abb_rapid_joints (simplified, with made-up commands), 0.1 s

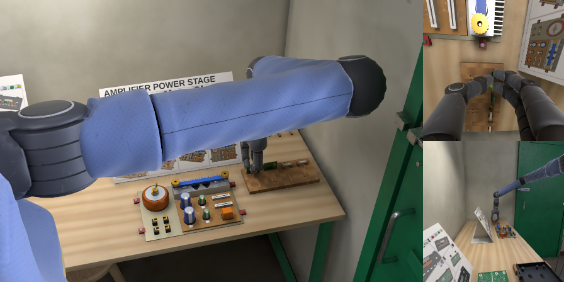R joints 71 87 -98 97 -59 -5 101, 529 -762 49, 6 -1 -100, 100 -6 6, 0, tips 0 -12 177, 15 10 179, -15 10 179. Torso joints 833. Base. Camera -591 -313 1180, 73 -21 -65, -27 -96 -1
MoveAbsJ [70.6,87.2,-98.4,96.6,-58.8,-5.4,101.4], v10, fine, tool0;
g_MoveTo 0.0;
Set_thumb [0.0,-11.6,177.2];
Set_index [15.2,10.1,178.6];
Set_middle [-15.2,9.6,178.9];
Set_torso [832.7];
Set_base [0.0,0.0,0.0];

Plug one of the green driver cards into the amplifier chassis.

MoveAbsJ [70.8,87.4,-98.2,97.0,-59.3,-5.4,101.5], v20, fine, tool0;
g_MoveTo 0.1;
Set_thumb [0.0,3.4,169.2];
Set_index [15.2,-0.9,172.6];
Set_middle [-15.2,-1.4,172.9];
Set_base [-0.1,0.0,0.0];
